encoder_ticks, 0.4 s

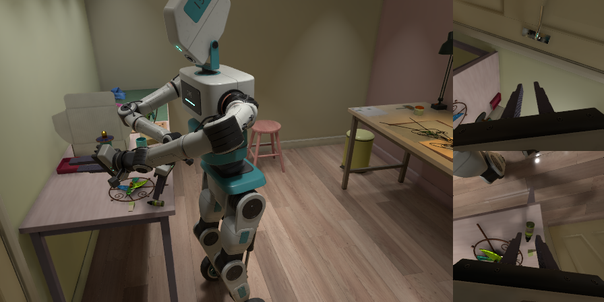R joints 71 1 -103 110 -123 101 148, 317 4 841, 27 -20 -94, 59 80 0, 36. L joints 107 54 -128 115 -46 -19 -103, 584 90 1083, 70 -68 -20, 45 21 87, 29. Torso joints 398. Base. Camera 563 1150 1579, -40 -81 -43, -89 45 -2
2859,2061,879,3303,653,3203,3735,36,3264,2661,592,3352,1522,1831,880,29,398,0,0,2048

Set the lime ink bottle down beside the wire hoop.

3008,2049,920,3354,816,3203,3775,36,3268,2661,591,3352,1527,1832,878,29,397,0,0,2048
